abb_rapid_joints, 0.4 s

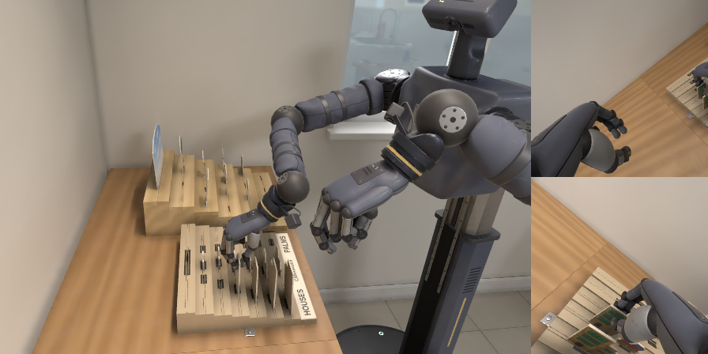R joints 75 7 -93 81 34 -81 91, 601 49 944, 7 0 -100, 99 -15 7, 0, tips 15 40 124, 23 53 125, 6 53 125, -10 42 56, -22 42 51. L joints 87 72 -62 107 81 -81 24, 529 351 1203, 0 0 -100, -99 17 0, 19, tips 15 -30 124, 24 -64 125, 7 -64 125, -10 -40 66, -21 -39 60. Torso joints 762. Base. Camera 807 781 1549, -30 -84 -45, -95 31 6
T_ROB_R: MoveAbsJ [74.6,6.7,-93.1,81.3,33.9,-80.6,90.8], vmax, fine, tool0;
T_ROB_R: g_MoveTo 0.0;
T_ROB_R: Set_thumb [14.8,40.0,123.8];
T_ROB_R: Set_index [23.4,53.0,125.2];
T_ROB_R: Set_middle [6.2,53.0,124.7];
T_ROB_R: Set_ring [-10.0,42.1,56.1];
T_ROB_R: Set_little [-21.7,41.8,50.6];
T_ROB_L: MoveAbsJ [87.1,71.7,-61.6,106.9,80.9,-81.2,24.5], vmax, fine, tool0;
T_ROB_L: g_MoveTo 19.4;
T_ROB_L: Set_thumb [15.4,-29.7,124.2];
T_ROB_L: Set_index [23.6,-64.0,125.3];
T_ROB_L: Set_middle [6.7,-64.3,125.4];
T_ROB_L: Set_ring [-9.8,-40.5,66.1];
T_ROB_L: Set_little [-21.0,-39.4,59.7];
Set_torso [762.2];
Set_base [0.0,0.0,0.0];

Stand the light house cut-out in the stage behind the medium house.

T_ROB_R: MoveAbsJ [73.8,6.4,-93.4,80.5,33.2,-79.9,91.0], vmax, fine, tool0;
T_ROB_R: Set_thumb [17.0,55.9,117.4];
T_ROB_R: Set_index [21.5,45.7,122.1];
T_ROB_R: Set_middle [5.4,45.9,121.2];
T_ROB_R: Set_ring [-10.5,41.6,56.9];
T_ROB_R: Set_little [-21.3,41.9,50.5];
T_ROB_L: Set_thumb [15.4,-29.5,124.2];
T_ROB_L: Set_index [23.6,-63.5,125.3];
T_ROB_L: Set_middle [6.7,-64.4,125.4];
T_ROB_L: Set_little [-21.6,-39.5,59.3];
